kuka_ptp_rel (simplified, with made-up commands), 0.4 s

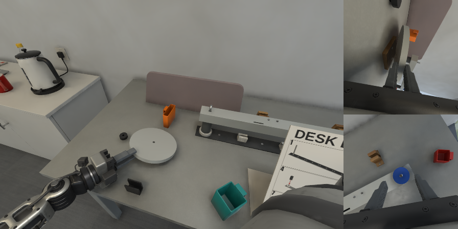R joints 79 136 -92 66 -73 59 -12, -22 -797 941, 22 -37 -91, -86 -51 0, 62. L joints 37 33 -72 93 -44 18 -3, 429 -54 806, 26 -95 -19, 5 -18 98, 14. Torso joints 365. Base. Head -28 42. Camera 114 -39 1245, 66 -35 -67, -47 -88 0

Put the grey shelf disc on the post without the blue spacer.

L: PTP_REL {A1 4.54, A2 0.78, A3 -5.54, A4 0.66, A5 -1.39, A6 -2.92, A7 4.47}
L: GRIP(0.0)
